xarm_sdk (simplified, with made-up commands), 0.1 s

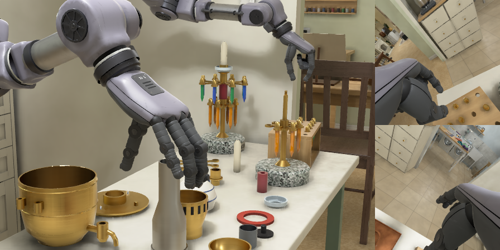R 600 -440 270, 0 0 -100, 100 0 0, 96, tips 15 -12 123, 26 105 124, 5 106 125, -16 106 122, -40 102 103. L 475 604 265, 0 0 -100, -98 -20 0, 13, tips 15 -27 125, 22 -66 125, 5 -44 74, -11 -40 66, -27 -38 59. Base. Camera 989 -1107 506, -45 86 -22, 88 47 1
right.set_servo_cartesian([599.9, -439.7, 270.1, -180.0, -0.1, 90.0])
right.set_gripper_position(850)
right.move_thumb(15.0, -12.0, 123.1)
right.move_index(25.9, 105.4, 124.4)
right.move_middle(5.0, 106.3, 125.3)
right.move_ring(-16.1, 106.2, 121.7)
right.move_little(-39.7, 102.0, 103.2)
left.set_servo_cartesian([474.7, 603.8, 265.3, 179.9, -0.1, -78.6])
left.set_gripper_position(113)
left.move_thumb(14.6, -26.9, 124.6)
left.move_index(22.1, -65.6, 125.3)
left.move_middle(5.0, -43.7, 74.0)
left.move_ring(-11.3, -39.9, 65.7)
left.move_little(-27.1, -37.7, 59.5)
base.move(0.0, 0.0, 0.0)

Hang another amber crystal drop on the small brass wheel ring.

right.set_servo_cartesian([600.0, -440.1, 270.3, -180.0, 0.0, 90.0])
left.set_servo_cartesian([466.3, 621.4, 225.5, 180.0, 0.0, -78.5])
left.move_thumb(14.7, -27.0, 124.6)
left.move_index(21.9, -65.7, 125.2)
left.move_middle(5.0, -43.7, 74.1)
left.move_ring(-11.5, -40.2, 65.8)
left.move_little(-27.1, -37.7, 59.6)
